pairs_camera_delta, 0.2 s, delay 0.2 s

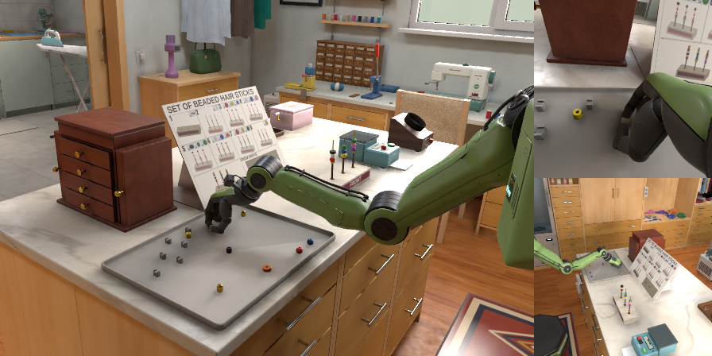R -137 131 1176, -36 92 16, -49 -33 81, 1, tips 18 34 106, 18 57 108, 7 44 68, -10 41 60. Base. Camera 551, 4 -93 -36

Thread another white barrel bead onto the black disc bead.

position x=+1 y=-30 z=-11 rotation rx=+5.7 ry=-4.9 rz=-2.6 grip=-1 thumb thumb_x=+0 thumb_y=+1 thumb_z=-1 index index_x=+0 index_y=-2 index_z=-1 middle middle_x=+0 middle_y=+0 middle_z=+0 ring ring_x=+0 ring_y=+1 ring_z=+0 | base forward=+0 left=+0 turn_left=+0.0
